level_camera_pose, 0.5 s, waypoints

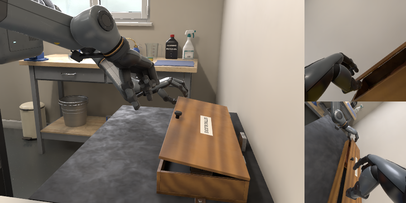R -18 180 655, 33 94 -12, 51 -7 86, 40, tips 17 8 124, 27 85 125, 6 44 75, -13 40 67. L 120 273 1016, 81 58 -12, -57 82 10, 26, tips 17 -26 124, 25 -68 124, 6 -68 125, -15 -69 121. Base. Camera 368, 0 27 96, 100 -1 0
R496545414533594488551493586040t500500500i500500500m500500500r500500500 L530568504581558488443582510026t500500500i500500500m500500500r500500500 B500500500

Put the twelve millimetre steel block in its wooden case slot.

R496545415533594489550493586040 L528568492580557482444582514023t499497499 B516501548
